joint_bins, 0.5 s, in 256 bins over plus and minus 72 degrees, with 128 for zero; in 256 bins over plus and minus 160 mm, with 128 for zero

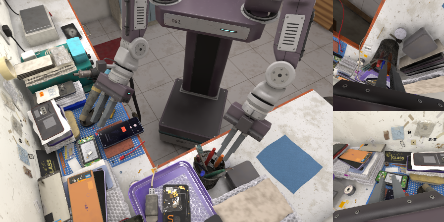R joints -3 50 105 37 -30 162, 626 -237 137, 73 -26 -63, -34 -94 0, 20. L joints 6 49 92 73 20 -93, 624 163 142, 55 -27 -79, 37 93 -6, 11. Torso joints 654. Camera 931 88 757, -54 -17 -82, -30 96 0

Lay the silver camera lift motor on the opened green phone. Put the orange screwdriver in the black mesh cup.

128 127 129 127 128 128 46 128 129 128 132 128 124 0 128
